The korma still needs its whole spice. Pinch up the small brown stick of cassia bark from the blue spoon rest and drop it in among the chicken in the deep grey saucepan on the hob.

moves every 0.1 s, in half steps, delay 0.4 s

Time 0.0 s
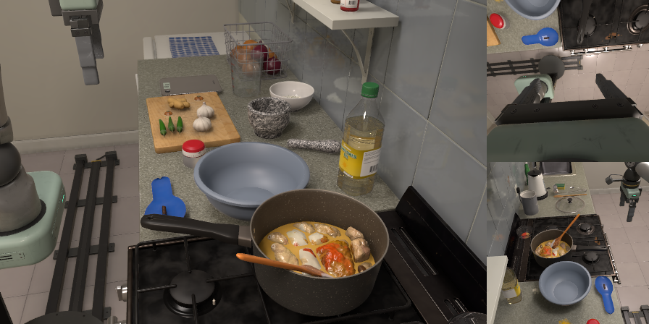C532 R442562422500600500520500402110e375547464

hold
R502506504
R504514509500502500460
R507530521500508500460
R510548533502518499460
R513562540503532497460
R514570542503544497460
R513574544503550497500
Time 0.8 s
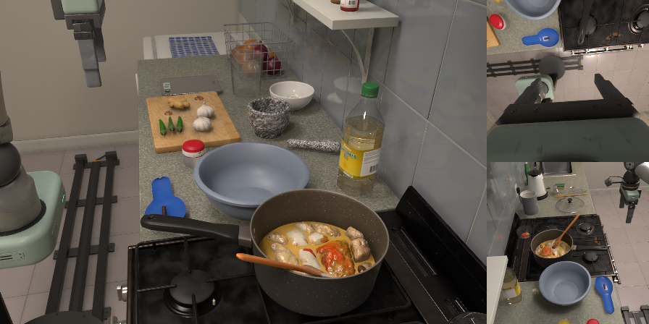C532 R443567425500600500516500401065e373547465

R513578544505552496500
R512580543505552496500
R512580541505552498500
R511580539504552498500
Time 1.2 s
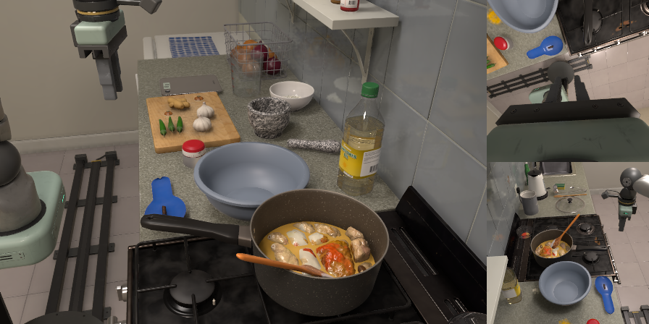C532 R446581433502600502487502401025e366545471

R509582535503552497500
R510582533505552496500
R511584530505554496500
R512586527503554497500
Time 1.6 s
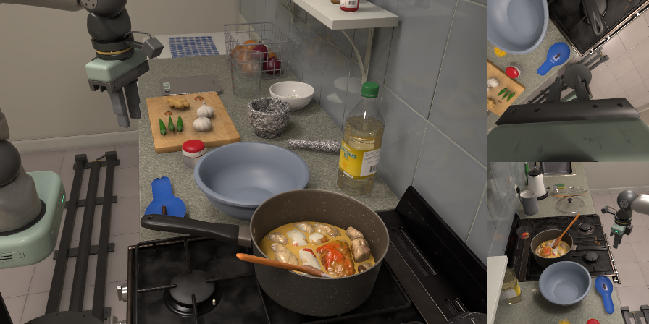C532 R448599443505600503449506414025e361544474

R510586526503552497500
R510588522505552496500
R510590517505552496500
R510588513503542497500
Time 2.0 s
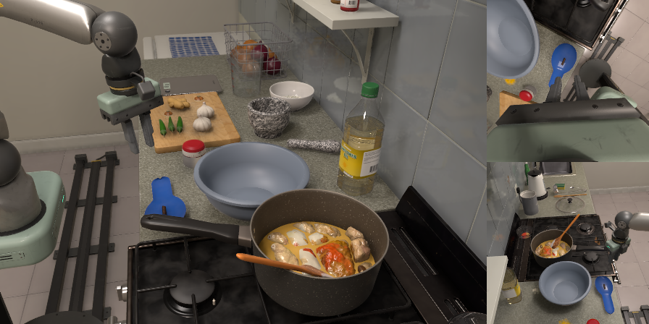C532 R451618449510600503420509441025e360544475

R511582510502526499500
R510564507502512499500
R505544502
R500524500
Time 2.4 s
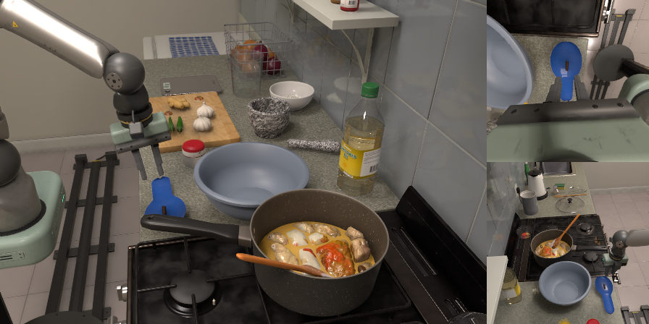C532 R453638453513599501404513475025e364544474

R502510499500500500500
R502504499
hold
hold
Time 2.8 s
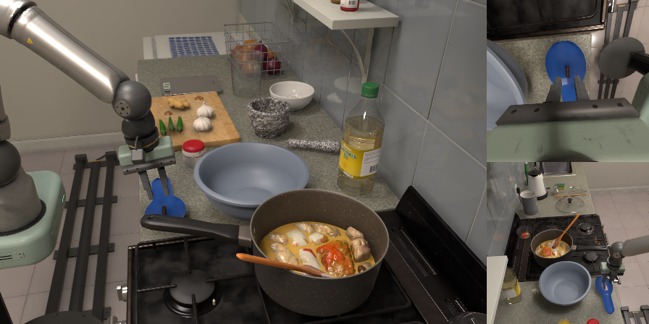C532 R454648454513599502403513480025e370545472

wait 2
R500506500
R503516501500502500500
R504528500
R504534500
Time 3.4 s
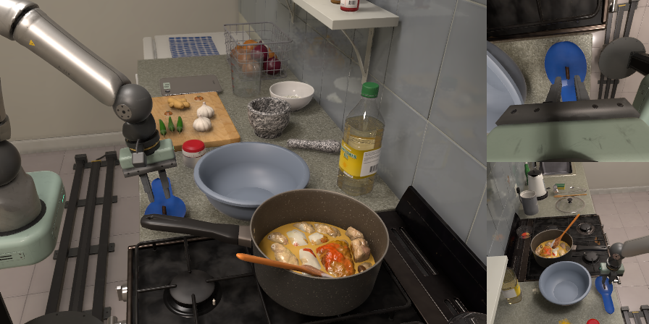C532 R454649454513599502403513480025e370545472

R504530500
R504522500
R502518499
R502514499
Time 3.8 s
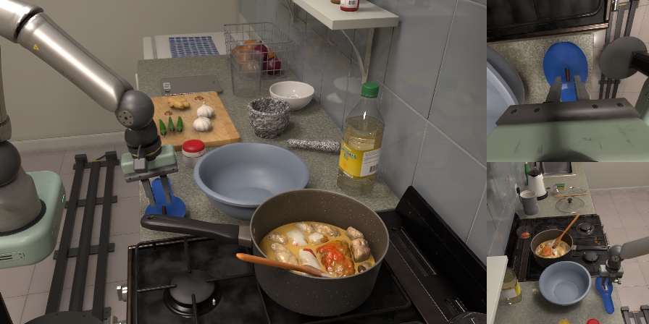C532 R455654454513599501403513481025e374546471

hold
hold
R500500500500502500484
hold
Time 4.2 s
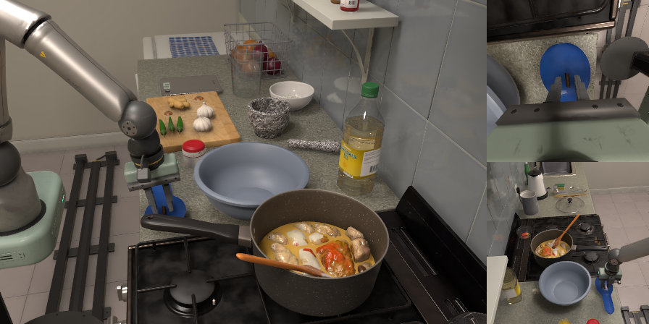C532 R456658454513599501403513481025e377547470

hold
R501500502500500500497
hold
R500500500
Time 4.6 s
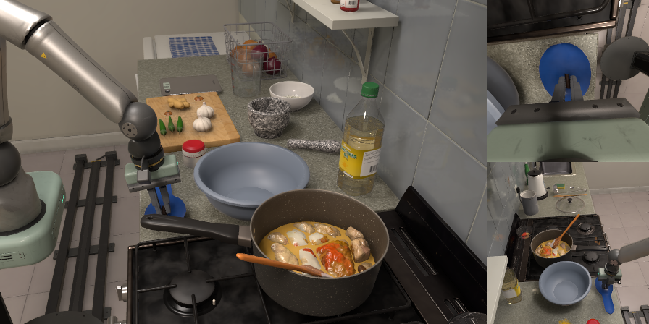C532 R456659454513599501403513482009e377547470

hold
R498492501
R497484499
R496468500
R493456499
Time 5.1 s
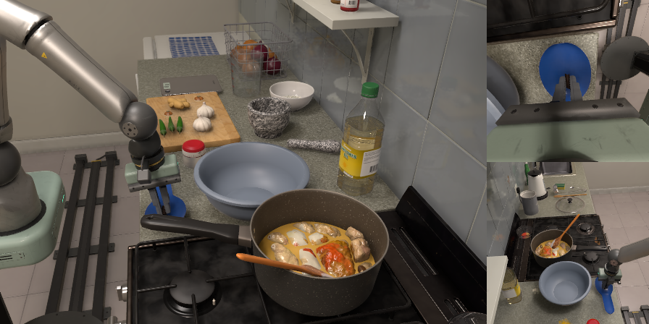C532 R456659454513599501403513482008e377547470

R493450499
R495452498
R496464500
R496478502
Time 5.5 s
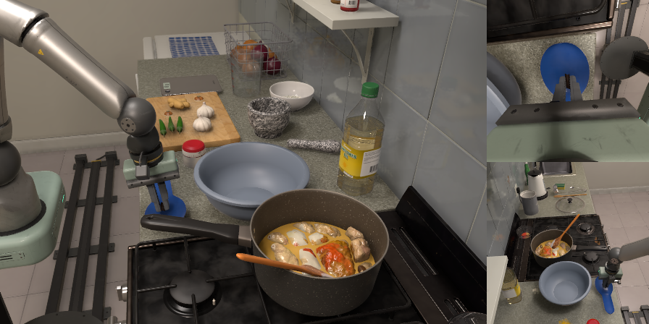C532 R455654454513599501403513482008e372546471

R500490500
hold
hold
hold
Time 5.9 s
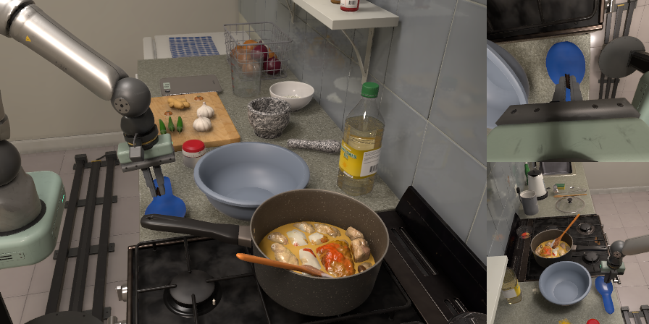C532 R454644454513599501403513482008e367545473

R502490499
R505476498
R516454491499500498500
R527434486
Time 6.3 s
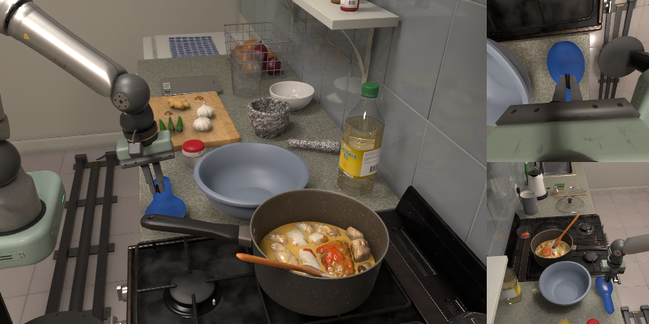C532 R454644454513599501403513482008e367545473

R542424477498500496500
R557422470495500494500
R570428465494500492500
R577438461494500492500
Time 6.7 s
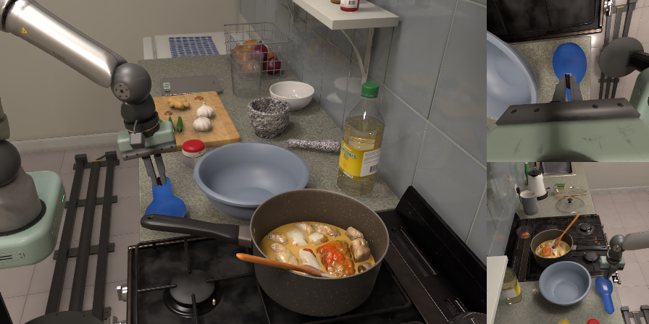C532 R457634452514599501403514482008e367545473

R585452455493500490500
R589462454495500489500e562520468
R591474453495500489500e567526464
R594484449493500490500
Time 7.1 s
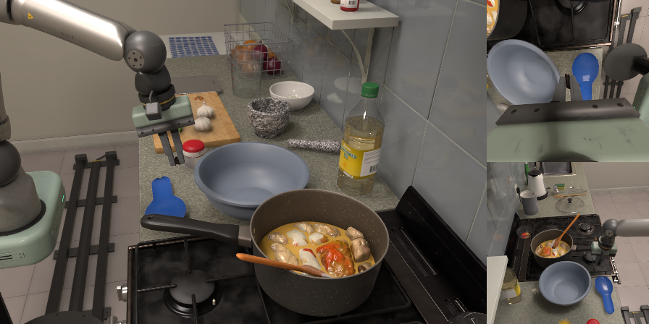C532 R472618445519598497404518481008e374546470

R597494452493500490500
R597506452493502490500
R594518451493502490500
R593528452493500490500
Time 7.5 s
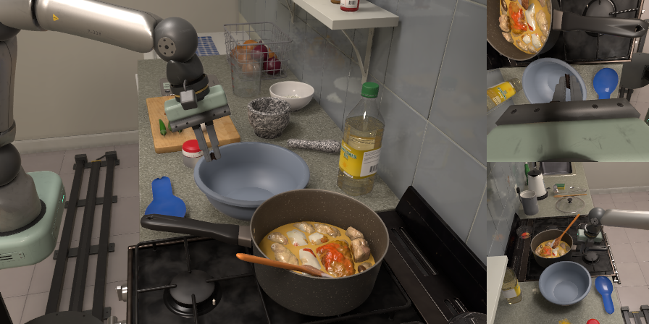C532 R492612434526596493405525480008e389552463

R589540454493500490500
R584550458495500489500
R577562461496500491500
R565568464
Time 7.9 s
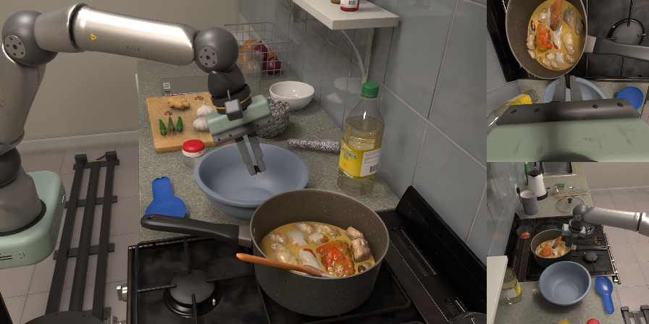C532 R513615424533594489407530480008e407563457

R552566475
R538558483
R524542489499500498500
R513528494499500498537
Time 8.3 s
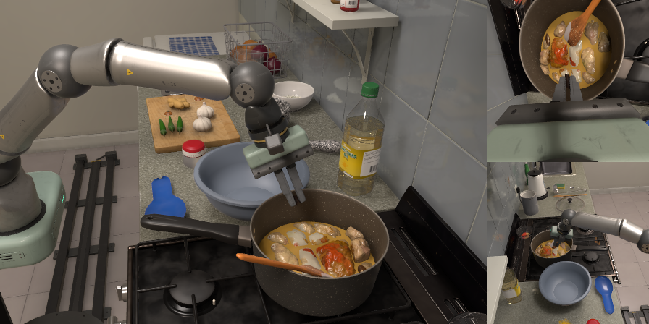C532 R529628415537592486408534479008e422578451

R505512498
R502504499
hold
hold
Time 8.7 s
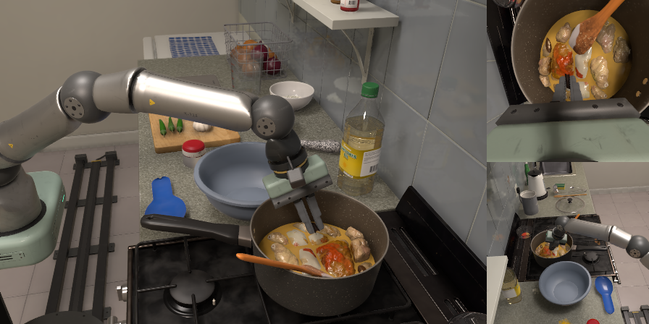C532 R535637412538591486409535479010e427586449

hold
hold
hold
R496490500
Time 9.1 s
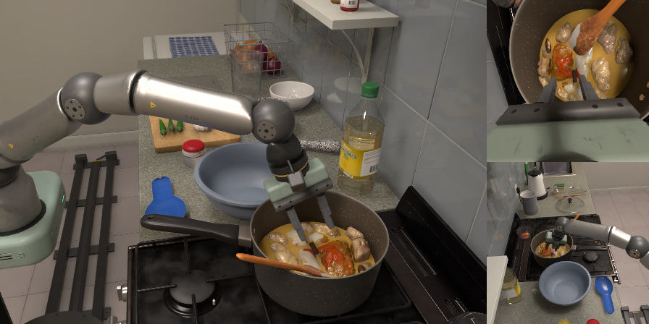C532 R536638412538591486409535479045e427586449

R490476502498500501500
R479454507
R469438514
R455422518
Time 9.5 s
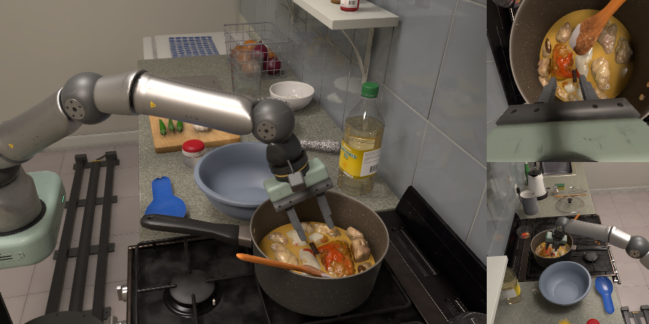C532 R535637412538591486409535479045e427586449

R449418523
R447424524
R453438523
R466460517
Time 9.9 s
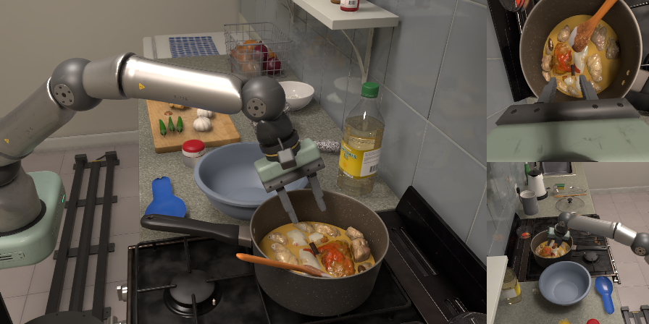C532 R529624415538591485409535478045e420576452

R479478512
R489490505
hold
hold
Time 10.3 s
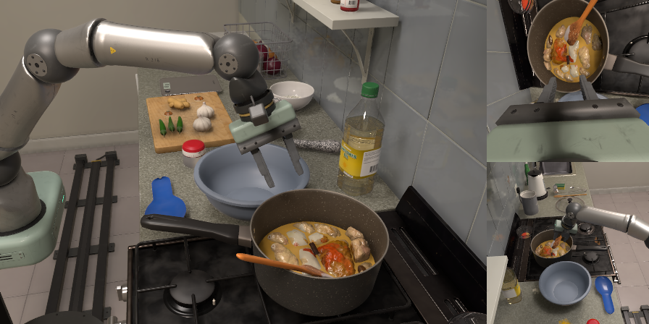C532 R519610420538591485409535478045e411566456

hold
hold
hold
hold
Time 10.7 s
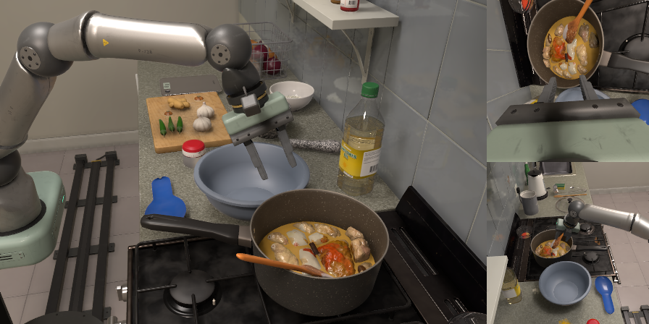C532 R517609420538591485409534478045e409565457

hold
hold
hold
hold
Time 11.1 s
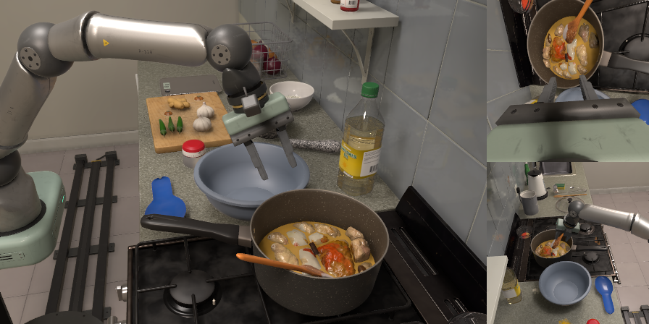C532 R517609420538591485409534478045e409565457

hold
hold
hold
hold
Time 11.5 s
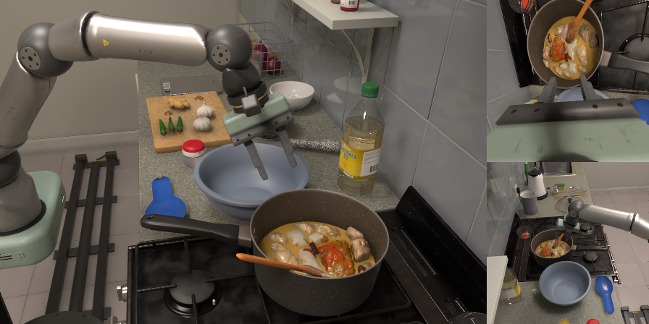C532 R517609420538591485409534478045e409565457

done
